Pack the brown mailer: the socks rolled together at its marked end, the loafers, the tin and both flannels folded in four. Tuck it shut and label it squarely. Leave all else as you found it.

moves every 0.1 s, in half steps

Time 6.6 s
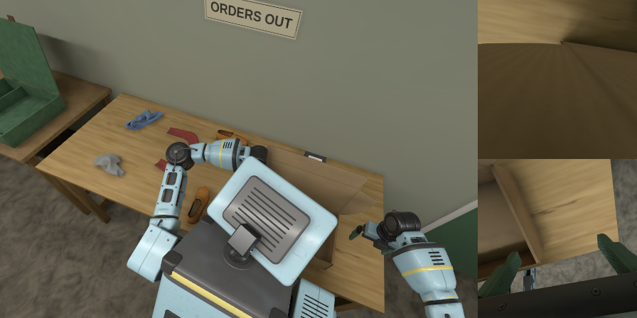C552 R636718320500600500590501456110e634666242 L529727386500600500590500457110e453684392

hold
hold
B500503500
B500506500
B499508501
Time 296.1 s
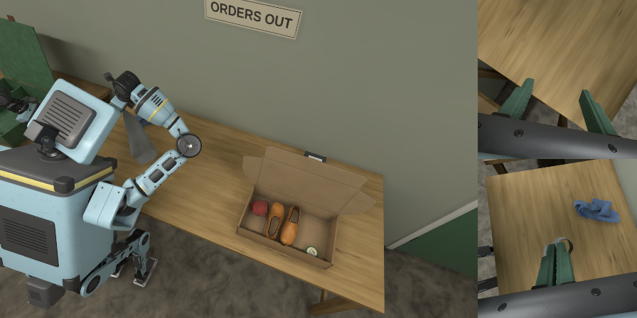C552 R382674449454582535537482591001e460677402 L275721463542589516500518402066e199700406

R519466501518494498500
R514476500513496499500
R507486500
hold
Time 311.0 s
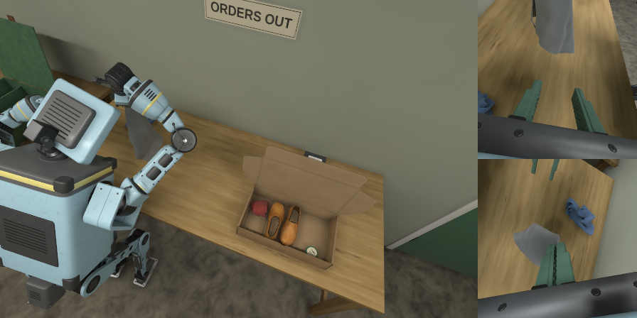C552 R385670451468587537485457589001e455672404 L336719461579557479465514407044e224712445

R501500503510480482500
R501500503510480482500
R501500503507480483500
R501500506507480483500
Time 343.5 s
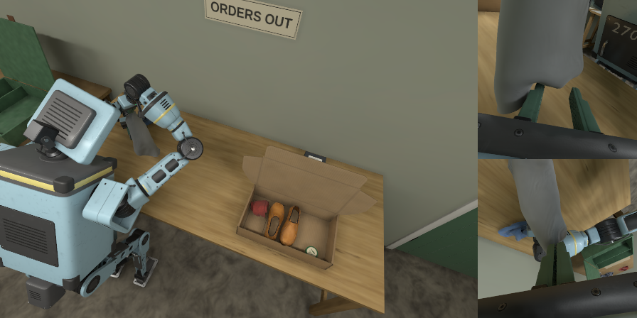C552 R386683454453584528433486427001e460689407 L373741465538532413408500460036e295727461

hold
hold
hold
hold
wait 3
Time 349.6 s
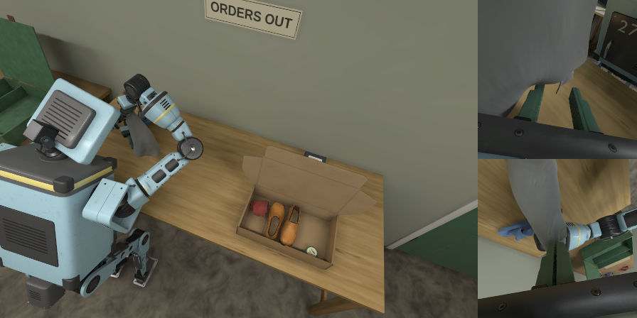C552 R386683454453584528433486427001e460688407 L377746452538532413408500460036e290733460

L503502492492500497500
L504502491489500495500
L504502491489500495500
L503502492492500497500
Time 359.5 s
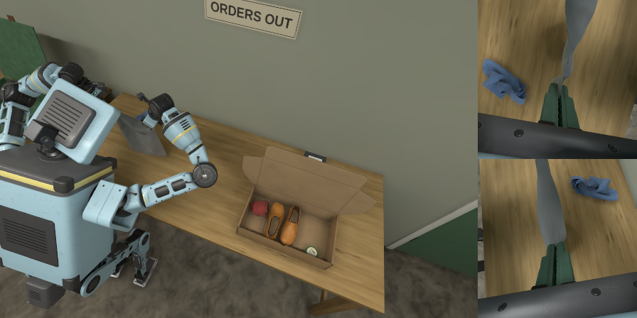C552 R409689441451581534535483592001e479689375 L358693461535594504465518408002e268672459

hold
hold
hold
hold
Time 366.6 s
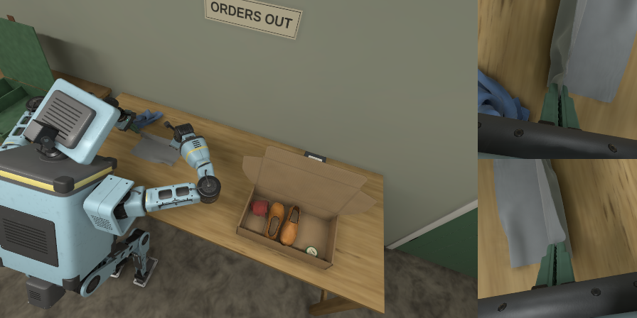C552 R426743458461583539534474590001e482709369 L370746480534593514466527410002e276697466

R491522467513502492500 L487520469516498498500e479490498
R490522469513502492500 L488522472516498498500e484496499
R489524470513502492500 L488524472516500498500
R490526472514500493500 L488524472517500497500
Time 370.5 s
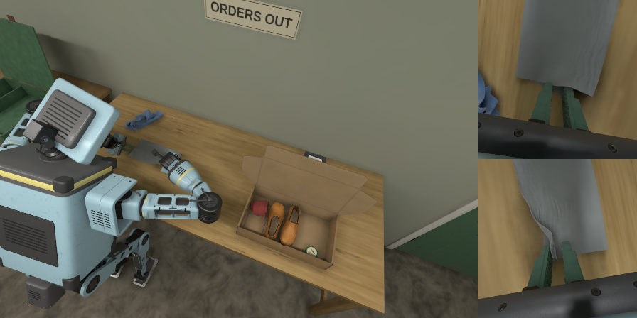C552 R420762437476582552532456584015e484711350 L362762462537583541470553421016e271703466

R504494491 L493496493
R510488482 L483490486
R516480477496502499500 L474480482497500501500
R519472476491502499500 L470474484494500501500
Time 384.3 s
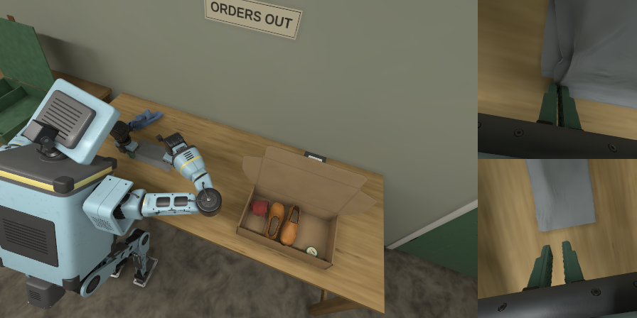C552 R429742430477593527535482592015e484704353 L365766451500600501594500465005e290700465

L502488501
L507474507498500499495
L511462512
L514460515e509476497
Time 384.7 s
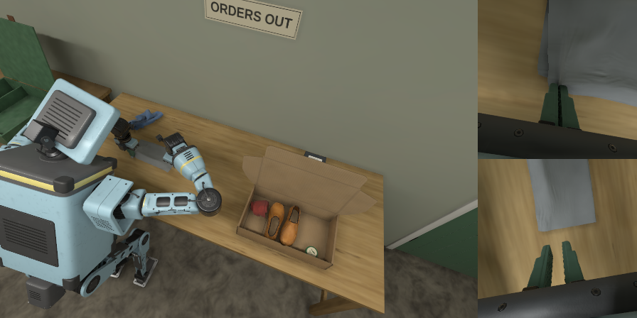C552 R429742431477593527535482592015e484704353 L366761452500600500594500465002e291698465

L516460516e515476496
L519464518e515480496
Re499496502 L521466522
L522470525
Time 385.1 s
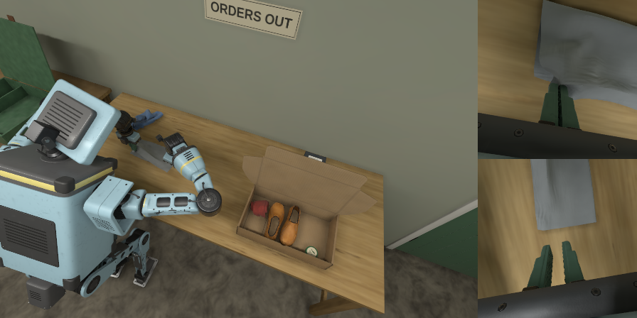C552 R428742431477594527535483592015e484705353 L370753456500600499594500465002e294693464

L524472526
L525478527
L527478528
L524482526
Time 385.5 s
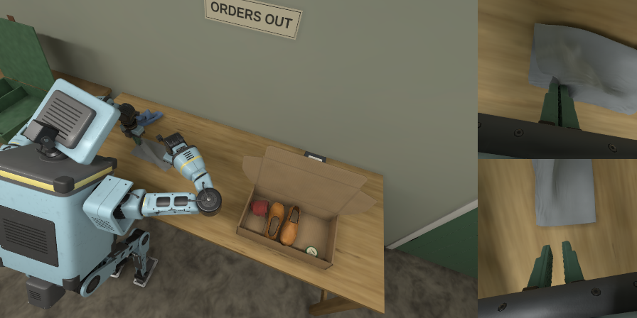C552 R429742431477593527535482592015e484704353 L376747462500600499594500465002e299691463

L520484523
L518488517
L513492513
L507496507
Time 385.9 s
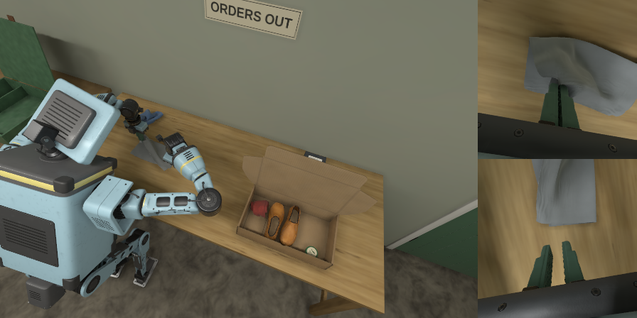C552 R429742431477593527535482592015e484704353 L380744466500600500594500465002e303691461

hold
hold
hold
hold
L494506498
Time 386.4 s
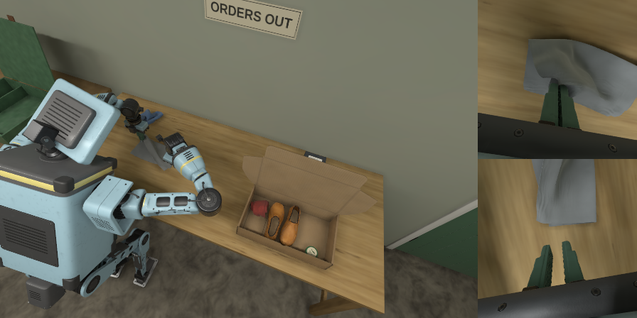C552 R429742431477593527535482592015e484704353 L380744466500600500594500465002e303691461

L489512495
L485520494
L481524492
L480526491
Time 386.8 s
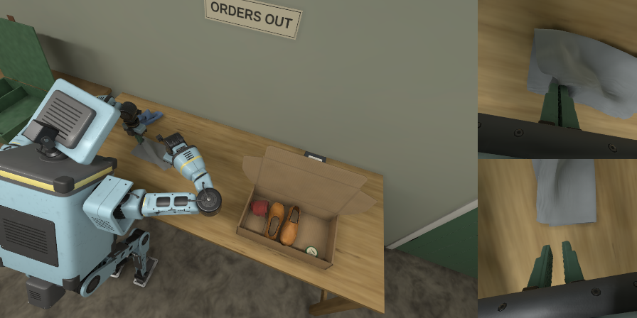C552 R429742431477593527535482592015e484704353 L376749465500600500594500465002e300693463

L480526491
L480528491
L481528489
L481526489
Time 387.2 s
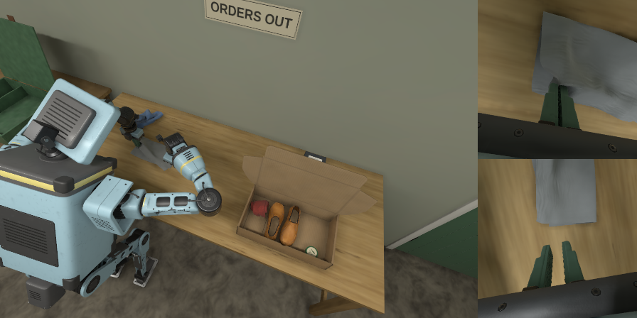C552 R429742431477593527535482592015e484704353 L372754463500600500594500465002e295696464

L481526489e481504504
L481526489
L482526490
L485526490
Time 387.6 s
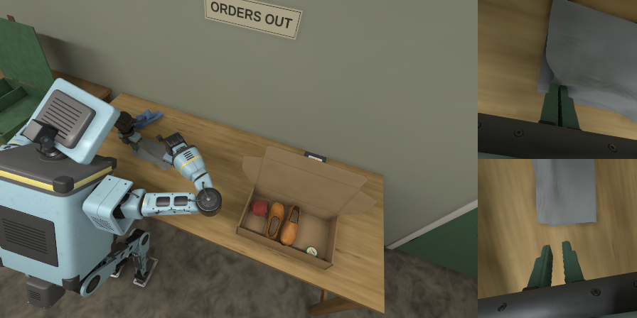C552 R429742431477593527535482592015e484704352 L368761460500600500594500465002e292697465

L487522491
L490518493
L493514495
hold
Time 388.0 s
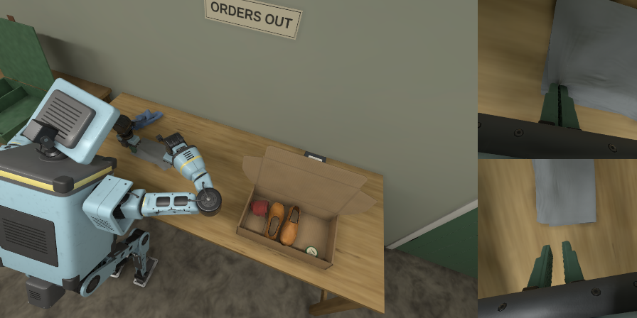C552 R429742431477593527535482592015e484704352 L366764459500600500594500465002e290700465

hold
hold
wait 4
L496500495
L493502493
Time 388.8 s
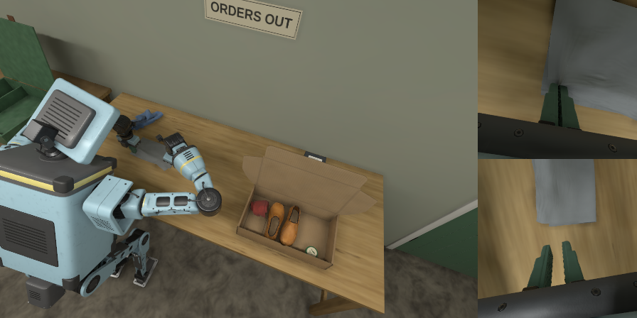C552 R429742431477593527535482592015e484704352 L365764459500600500594500465002e289700465

hold
hold
hold
L501500498500500500526
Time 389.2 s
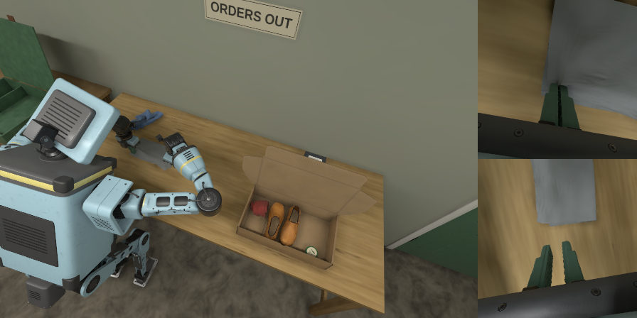C552 R429742431477593527535482592015e484704352 L365765458500600500594500465003e289700465

hold
hold
hold
hold
hold
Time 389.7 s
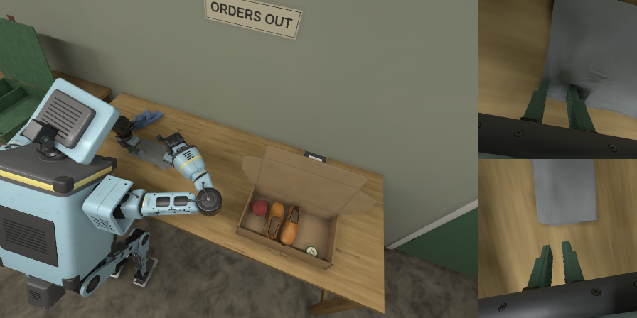C552 R429742431477593527535482592015e484704352 L365764458500600500594500465028e289700465

L496488502
L493476503
L491466503
L488458504
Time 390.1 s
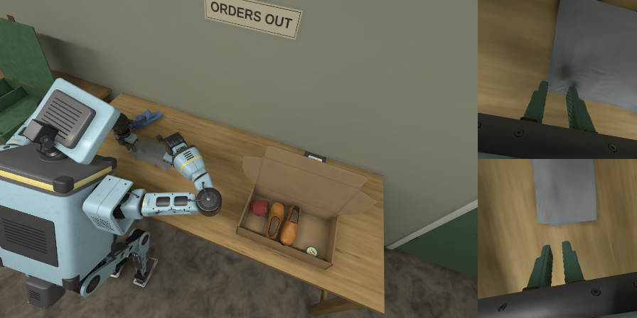C552 R429742431477593527535482592015e484704352 L363759459500600500594500465028e287698465

L484454509
Re501500498 L482456509e481470499
L478460511
L474462514
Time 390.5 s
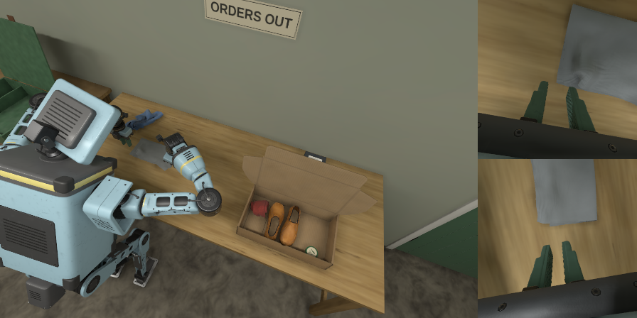C552 R429742431477593527535482592015e484704352 L359749461500600500594500465028e283692465

L472464517
L470468519
L470472519
L475474515
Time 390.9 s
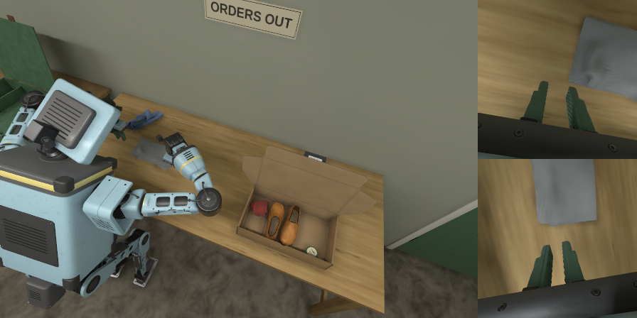C552 R429742431477593527535482592015e484704352 L352742465501600500594499465028e276689465

L480480511
L486486507
hold
L499498502
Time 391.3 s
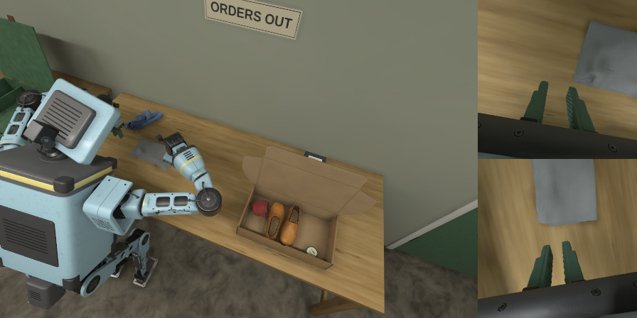C552 R429742431477593527535482592015e484704352 L350739466500600500594500465028e273688464

hold
L500500500
R500500500498502499530
R501502503497508501500 L496500502
R501504506496514502500 L492498504
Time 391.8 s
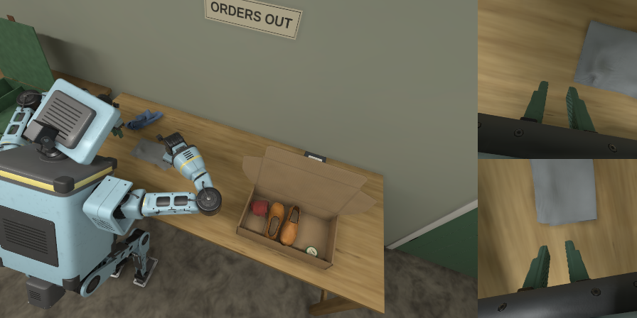C552 R429742431477594526536483592023e484704353 L350739466500600500594500465028e273688464

R500506507494522501500 L490498508
R497506508492528502500 L487498508
R497506508492532502500 L484498509
R499506509493532503500 L486496510
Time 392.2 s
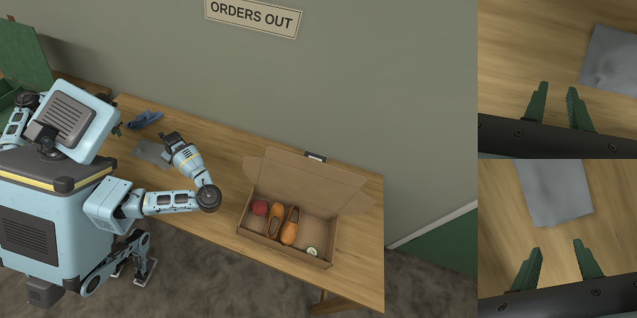C552 R428743432481595525555489583045e484704357 L347739468500600500594500465028e270688464

R499506509493530503500 L486496510
R499506509492532502500 L486496510
R499506509492532502500 L487496508
R499506509493530503500 L487496508
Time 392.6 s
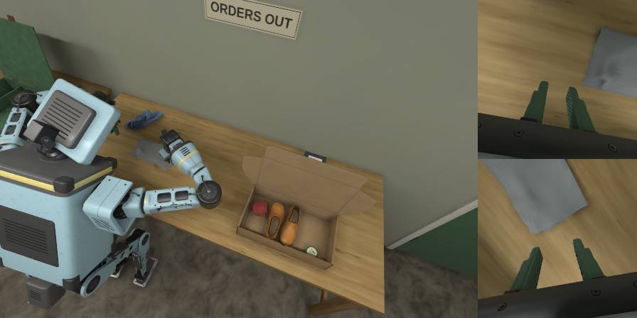C552 R428745434486596524574494567045e483705361 L344738470500600500594500465028e267688464

R500506507493530503500 L487498508e488492497
R500506507492530502500 L484498509
R499506509492532502500 L484496509
R497508508492532502500 L486498510
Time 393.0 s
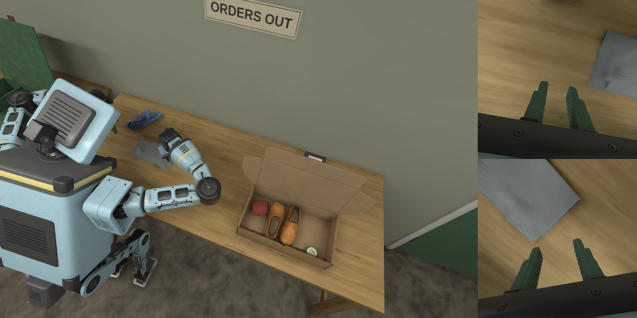C552 R428746436489597521588499548045e482705366 L341737472500600500594500465028e264687463

R499506509492530504500 L486496510
R499506509492530504500 L487496508
R498506506492532502500 L487498508
R497506508492530502500 L486498510
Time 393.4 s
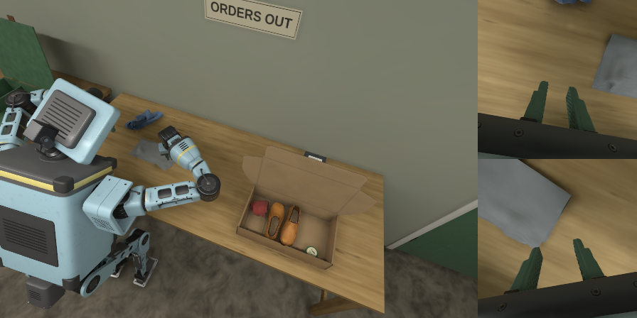C552 R427748438492598517597504525045e481706370 L338737474500600500594500465028e262687463

R497506508493530503500 L484496509
R497508508493530503500 L484496509
R497510508492532502500 L487496508
R496514509492532502500e493498522 L486498510
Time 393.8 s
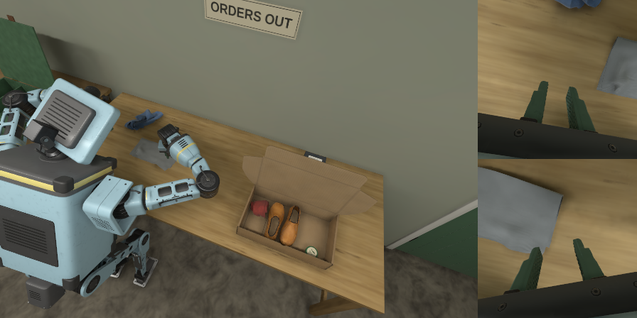C552 R427749440494599512600506501045e480706375 L334736475500600500594500465028e259687462

R492520512492530502500 L486498510
R491526513493530503500 L486498510
R488532514493530503500 L486496510
R490530515493532503500 L487496508
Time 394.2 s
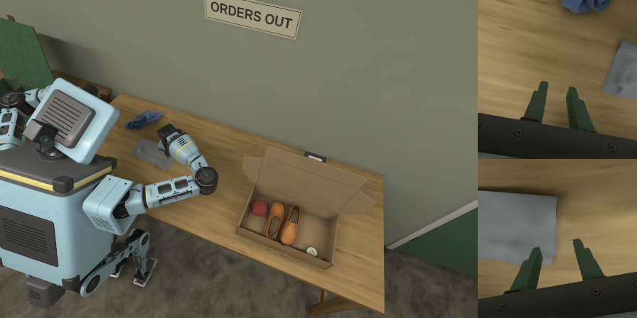C552 R425755442494600508597507477045e478708380 L331735478500600500594500465028e256687461

R488528514493528503500 L487496508
R489524512493524503500 L488498507
R492518509494520501500 L491498506
R495514507497514501500 L493498503
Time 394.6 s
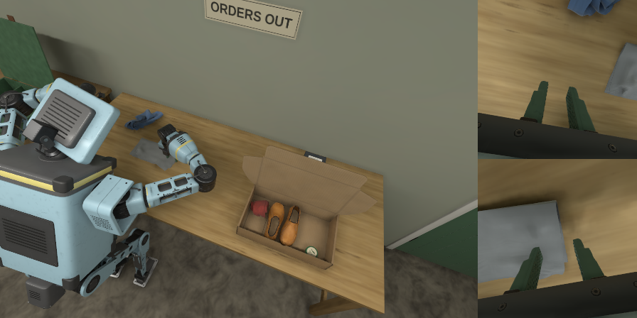C552 R423760445494600504591507459045e476711384 L329735479500600500594500465028e254687461

R498508503499506502500
hold
R500500500500500500500 L500500500
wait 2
R500506500
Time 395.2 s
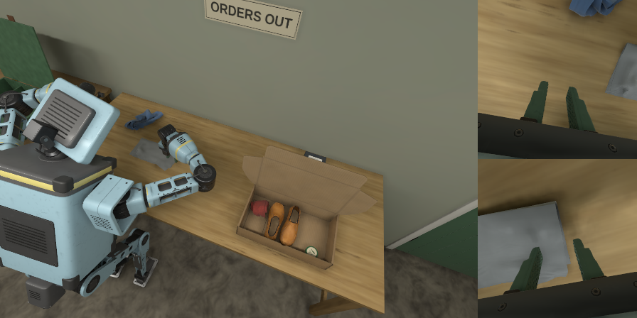C552 R422762445494600503589507456045e476711385 L328734479500600500594500465028e254687461

R497514501
R497518501
R497516501
R497516501
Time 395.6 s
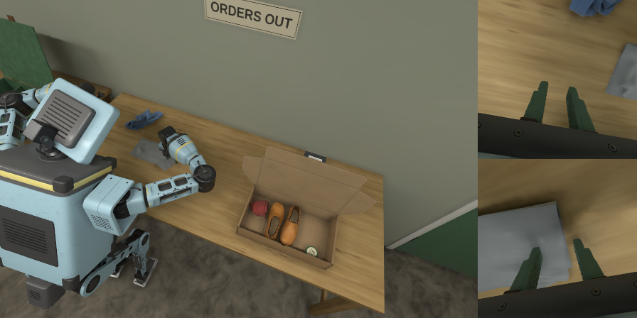C552 R422765445494600503589507456045e476713385 L328734479500600500594500465028e254687461

R498516499e502498501
R498510499e502496501
R500502500
hold
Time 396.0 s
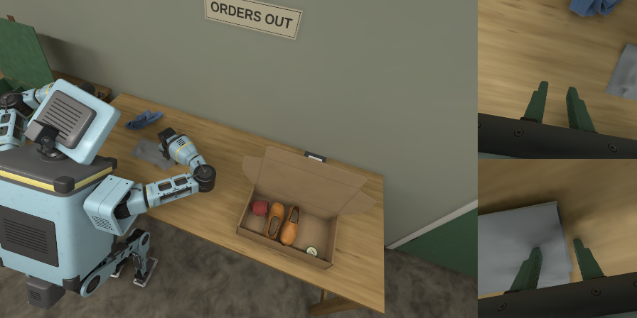C552 R421767445494600503590507456045e476713385 L328734479500600500594500465028e254688461

hold
R500504500
R500506500
R499508502
R499510502
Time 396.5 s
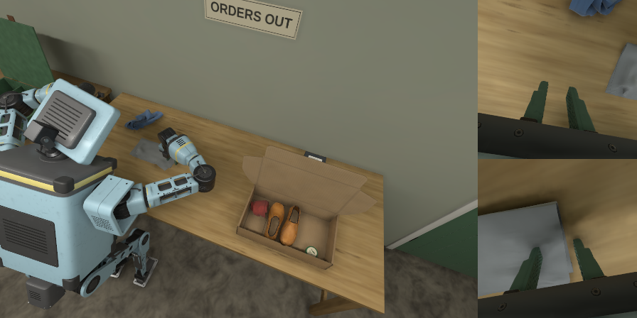C552 R421767445494600503590507456046e476713385 L328734479500600500594500465028e254688461

hold
hold
R489508505502500501460
R482508509502500501460
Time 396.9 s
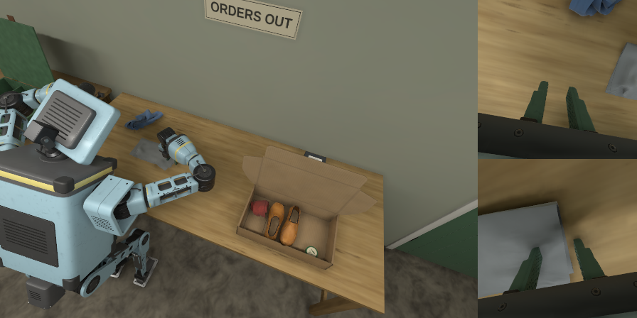C552 R421767446495600503589506456047e475713386 L328734479500600500594500465028e254688461

R480508508501500503460
R487506505501500503490
R497506501501500503492
R500506500501500503490
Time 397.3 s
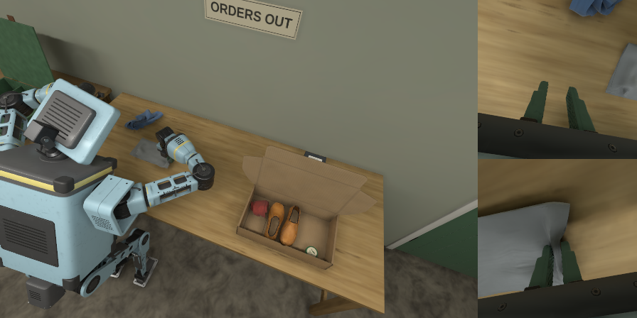C552 R419767447494600503589507456009e474713388 L328734479500600500594500465028e254688461

R501506498500500500494
R500506500500500500494
R500506500500500500495
hold
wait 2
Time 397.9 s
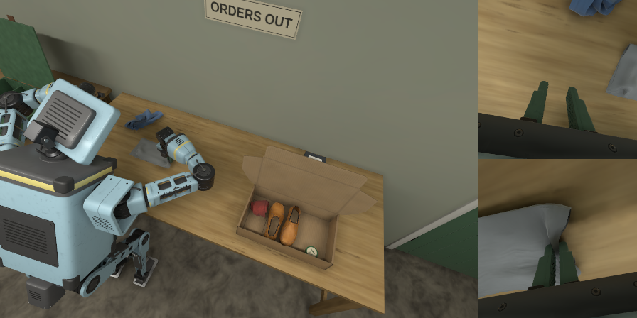C552 R419767447493600504589508456007e474713388 L328734479500600500594500465028e254688461

R500496500498500499500
R497486501
R493472503499500497500
R488462504
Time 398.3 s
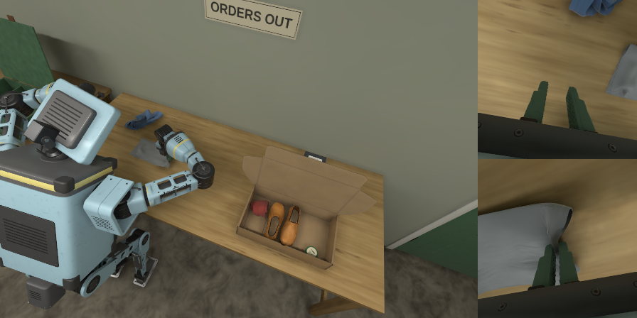C552 R418764447494600503589506456007e474712389 L328734479500600500594500465028e254688461

R487458505498500496500
R486460507496500495500
R482462509496500492500
R478464511496500492500
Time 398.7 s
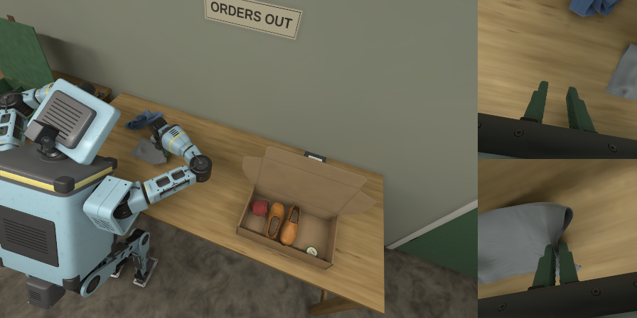C552 R414754449499600500590501456007e471708395 L328734479500600500594500465028e254688461

R475468512497500493500
R472472512497500493500
R471474514496500492500e472478537
R470478516496500492500e470478537
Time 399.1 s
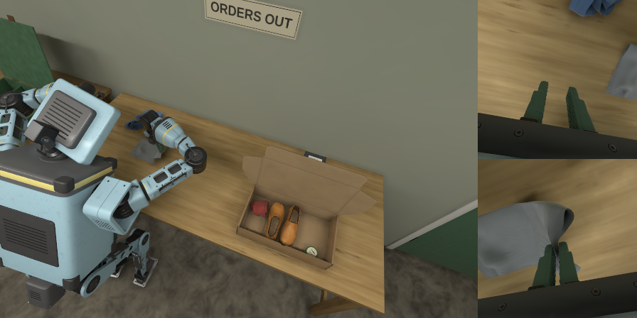C552 R408748452505600498589495456007e465704403 L328734479500600500594500465028e254688461

R467482516496500492500e463478540
R464486517496500492500e461474539
R467488516497500493500e467468531
R472492512497500493500e470476526
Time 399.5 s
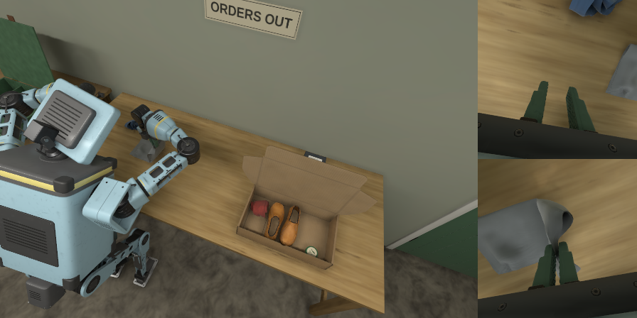C552 R400745455510599495589489456007e457698411 L328735479500600500594500465028e254688461

R479492510e474480521
R484494509498500496500e481480514
R492496504
hold
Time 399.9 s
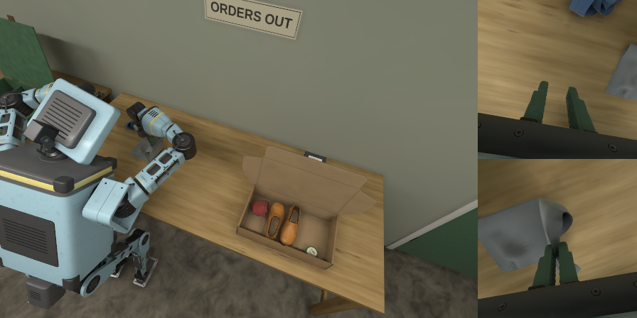C552 R397744457513599494589486456007e453694414 L328734479500600500594500465028e254688461

hold
hold
hold
R491502506499498497500 L496500502
R480506511498498496500 L493500503
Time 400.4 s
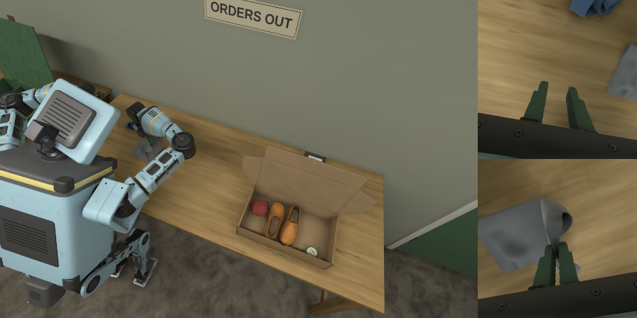C552 R396744458514599494589485457007e452694415 L328734479500600500594500465028e254688461

R471508514496498492500e463486526 L489500505
R466508518495496489500e452472528 L487498505e491496496
R462508520497496491500e448480530 L485496504e487490494
R463512519497496491500e448492530 L487496505e489494495
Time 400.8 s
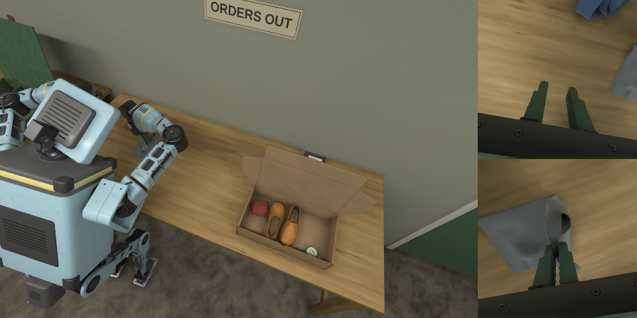C552 R388746462521597491589477459007e442691421 L325734481500600500594500465028e252687460

R466518518495496489500e445494528 L487500505
R465518520495496489500e443486524 L486500507
R466520518497496491500e444490522 L485500504
R470524516497498491500 L485498504
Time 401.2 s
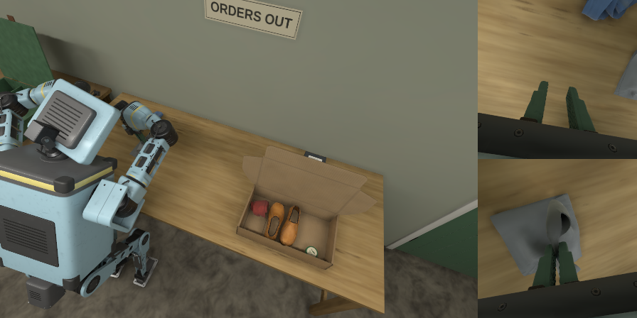C552 R381751465529595488588469463007e429689427 L322734482500600500594500465028e249688459

R472528517495498489500 L487498505
R473530515495496489500 L487500505
R474528514496496492500 L487498505
R479526513497496493500 L489498505
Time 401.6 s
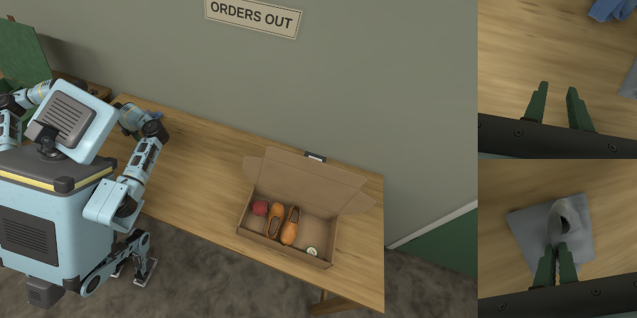C552 R375757469536592486586462466006e418693431 L319733483500600500594500465028e247688458

R486522507499498494500 L493498503
R491516503499498497500 L494500501
R496508502 L497500501
hold
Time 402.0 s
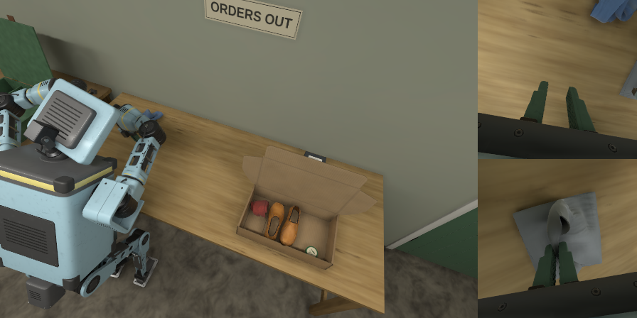C552 R373760469538592486586460468006e414695432 L318733483500600500594500465028e246688458

hold
R497494501500500500540 L500500500
R493486503500500500540
R491478503500500500540
R491474503500500500533e489474498
